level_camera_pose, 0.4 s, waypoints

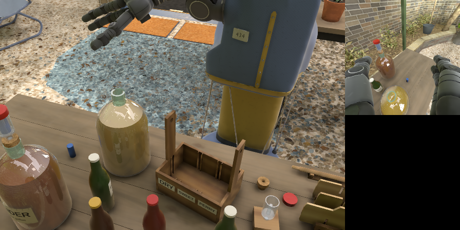R -213 365 785, -86 41 -31, -30 9 95, 152, tips 0 -92 177, 15 90 178, -15 90 178. Base. Camera 1560, 0 65 76, 100 0 0
R447591446414541469470509595152t500500500i500500500m500500500 B500500500

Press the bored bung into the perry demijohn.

R446591446414541469470509595152 B500522500
